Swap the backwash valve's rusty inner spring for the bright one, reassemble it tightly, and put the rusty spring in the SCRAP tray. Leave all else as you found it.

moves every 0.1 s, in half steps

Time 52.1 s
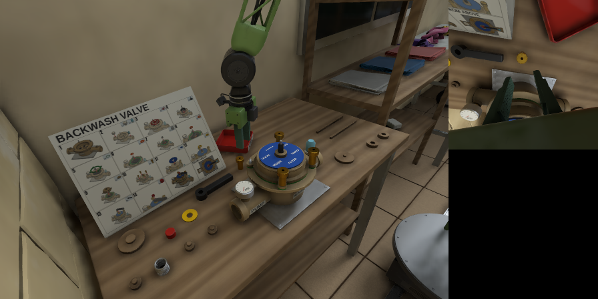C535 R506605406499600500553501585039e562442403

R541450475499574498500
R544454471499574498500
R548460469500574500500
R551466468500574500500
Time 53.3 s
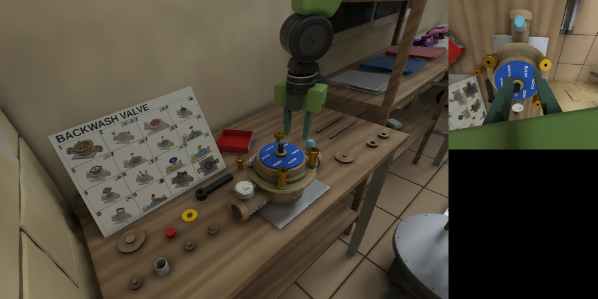C535 R541589383500600500578500437039e578416386

R551514468500574500500
R542518472500572500500
R530524480500564500500
R517528490499552498500
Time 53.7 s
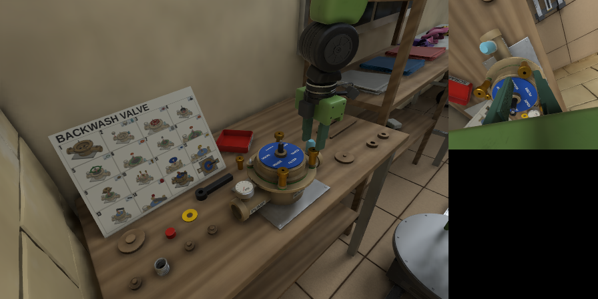C535 R549593378500600500537501407039e577417380

R507536497499532498500
R502540499500510500474
R501526497
R500508500500500500500
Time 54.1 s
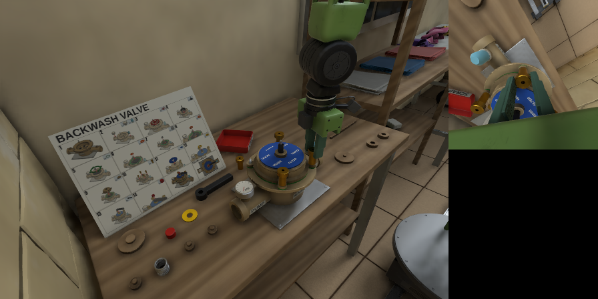C535 R550600378500600500529500404026e573423380

hold
hold
hold
hold
R500498500
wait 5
R500496500
hold
hold
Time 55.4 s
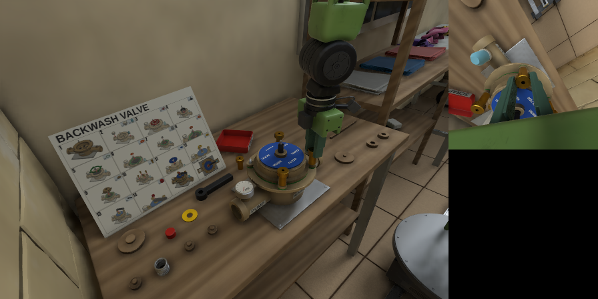C535 R550600378500600500528500404026e573423380

R500496500500466500500
R500496500500430500500
R500496500500418500500
R500496500500418500500
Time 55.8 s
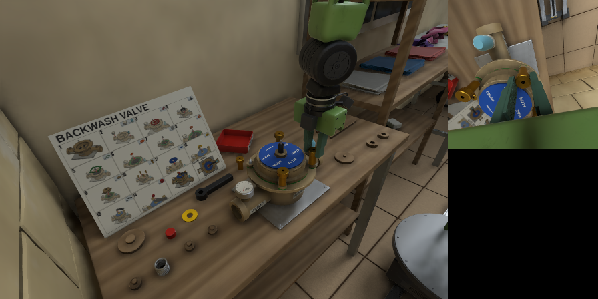C535 R550600378500600500564500424025e573423380

R500496500500418500500
R500496500500418500500
R501496502500418500500
R501496502500420500500
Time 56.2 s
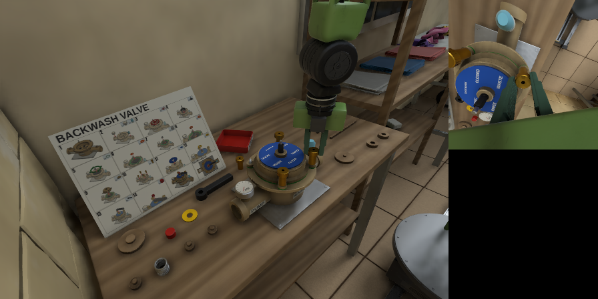C535 R550600378500600500597500475025e573423380

R500496500500420500500
R500496500500420500500
R500496500500420500500
R501498502500422500500
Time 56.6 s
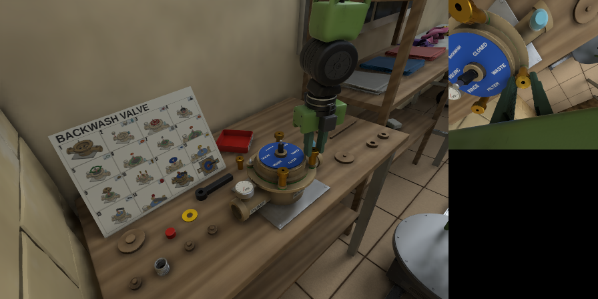C535 R550600378500600500594500535025e573423380

R501498502499422498500
R500498500499422498500
R500498500500422500500
R500498500500420500500
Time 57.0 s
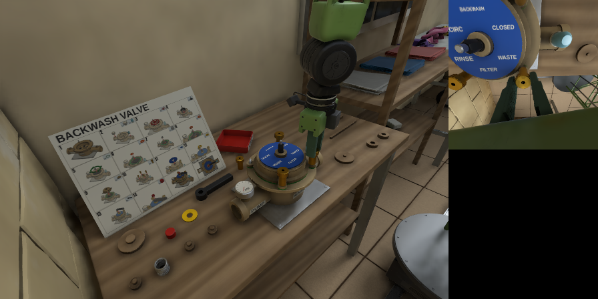C535 R550600378500600500558500581025e573423380

R500498500500420500500
R500498500500422500500
R500498500500422500500
R500498500500420500500
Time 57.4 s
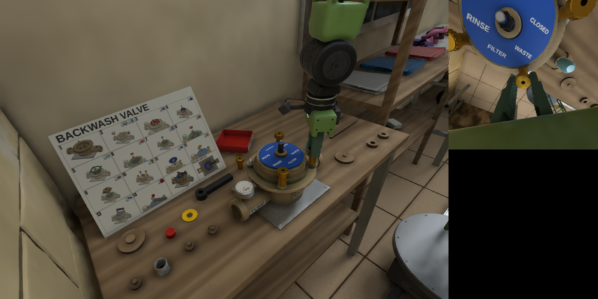C535 R550600378500600500502500600025e573423380

R500498500500418500500
R500498500500418500500
R500498500500418500500
R500498500500418500500
